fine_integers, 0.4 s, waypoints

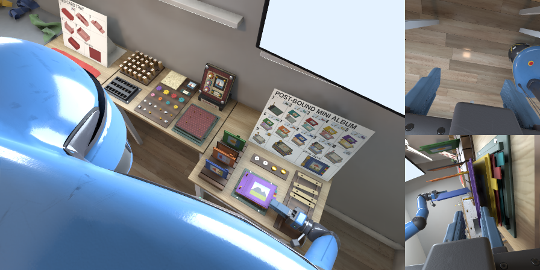R 361 -145 64, 12 98 -18, 0 -18 -98, 26. L 258 698 200, 0 0 -100, 0 -100 0, 94. Base. Camera 85 35 938, 40 25 -88, 54 -84 0
36068,-14502,6437,-17467,863,-1035,2598,25798,69808,19989,31409,1,-6,9400,0,0,0

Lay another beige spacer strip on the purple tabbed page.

37752,-17401,6655,-18579,2741,-965,2596,25785,69787,20012,31414,1,-3,9400,6,-1,1
